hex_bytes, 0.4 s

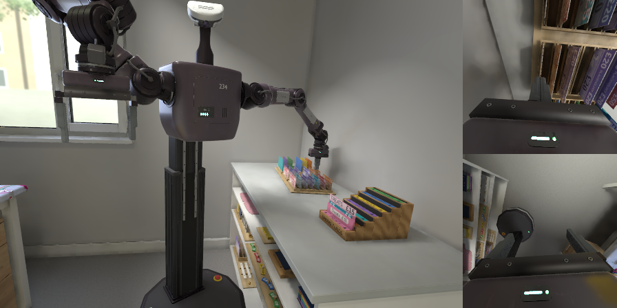R -268 63 469, 0 100 0, -81 0 -58, 110. L 555 336 1392, 0 100 0, -100 0 2, 0. Base. Camera 1198, 1 19 98, 100 -4 0

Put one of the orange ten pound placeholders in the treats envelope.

8008008008008008000008A4832548800800800FFF800800800
